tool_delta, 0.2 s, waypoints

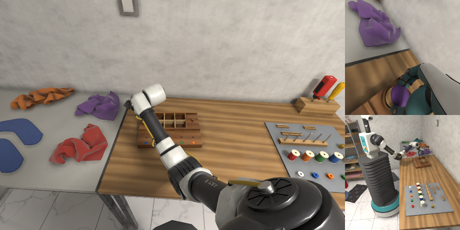R -121 576 583, 0 100 1, -45 -1 89, 40, tips 16 17 124, 24 72 125, 6 71 126, -10 43 56, -22 42 51. Base. Head -37 43. Camera 1453, 1 70 71, 100 -2 0

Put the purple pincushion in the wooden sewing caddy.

R499500504500500500486t501513498i500494499m500494498r500500500l500500500 B500500500 E501500
